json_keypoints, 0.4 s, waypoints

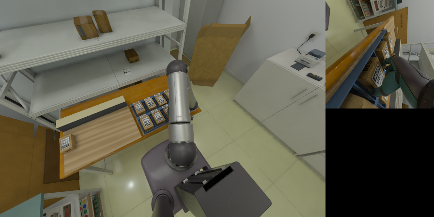R 422 -176 806, 61 1 -79, -1 100 0, 51, tips 15 2 125, 15 91 126, 7 45 62, -11 43 56, -22 42 51. Base. Camera 5 119 1619, 49 -26 -83, -47 -88 0
{"arm": {"points": [348.8, -176.7, 901.1, 422.5, -211.1, 806.0, 421.6, -140.2, 806.1], "thumb": [14.8, 2.2, 124.7], "index": [15.0, 91.1, 125.9], "middle": [6.6, 45.2, 62.3], "ring": [-10.5, 43.1, 55.8], "little": [-22.0, 41.6, 50.8]}, "base": [0.0, 0.0, 0.000]}

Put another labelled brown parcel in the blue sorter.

{"arm": {"points": [350.7, -157.7, 951.2, 425.6, -198.6, 857.1, 424.6, -115.5, 857.0], "thumb": [14.9, -6.9, 124.7], "index": [15.1, 99.1, 126.0], "middle": [6.6, 43.2, 69.3], "ring": [-10.5, 42.1, 58.7], "little": [-22.0, 40.6, 53.8]}}
